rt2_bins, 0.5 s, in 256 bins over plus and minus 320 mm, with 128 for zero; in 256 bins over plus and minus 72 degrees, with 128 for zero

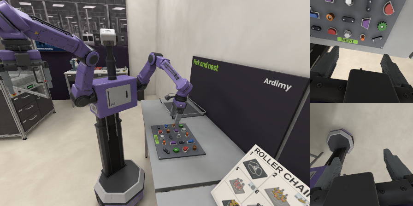R 350 -472 1369, 0 0 -100, 0 -100 0, 94. L 537 135 1088, -13 -17 -98, 80 -59 0, 94. Base. Camera 996 -501 1515, -65 65 -39, 70 71 1

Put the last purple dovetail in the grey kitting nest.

1 128 128 128 128 128 128 0 128 128 128 128 128 128 1 128 128 128
